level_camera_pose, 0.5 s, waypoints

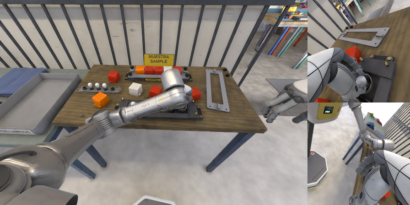R 380 297 218, 0 100 0, -98 0 18, 59, tips 12 13 134, 26 88 135, 7 88 135, -11 44 71. L 154 490 456, 0 100 1, -68 1 -74, 17, tips 16 -32 134, 26 -66 135, 6 -65 135, -11 -47 60. Base. Head 11 46. Camera 1408, 0 72 69, 100 0 0
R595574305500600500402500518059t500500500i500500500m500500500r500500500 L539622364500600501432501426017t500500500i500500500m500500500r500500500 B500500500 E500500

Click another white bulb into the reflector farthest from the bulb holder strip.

R595574304500600500402500518059t500499500r499500500 L538627364500600501432501426002t500468487i497517493m500515493r500501500
